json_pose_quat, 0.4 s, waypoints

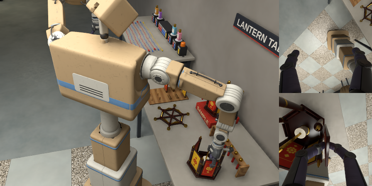R 92 -591 169, -4 0 -100, -95 -30 4, 0, tips 0 -6 145, 0 10 146. L 352 280 572, 0 0 -100, 0 -100 0, 126, tips 0 75 146, 0 -74 147. Base. Camera -756 -540 1231, 71 33 -62, 44 -90 2
{"right": {"position": [0.092, -0.591, 0.169], "rotation": [0.012, 0.806, -0.592, -0.014], "gripper": 0.000, "thumb": [0.000, -0.006, 0.145], "index": [0.000, 0.010, 0.146]}, "left": {"position": [0.352, 0.280, 0.572], "rotation": [0.001, -1.000, 0.000, 0.001], "gripper": 0.126, "thumb": [0.000, 0.075, 0.146], "index": [0.000, -0.074, 0.147]}, "base": [0.000, 0.000, 0.000]}

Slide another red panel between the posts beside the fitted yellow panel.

{"right": {"position": [0.100, -0.588, 0.168], "rotation": [0.013, 0.806, -0.592, -0.013], "thumb": [0.000, 0.012, 0.134], "index": [0.000, -0.020, 0.129]}, "base": [0.000, 0.000, -0.001]}
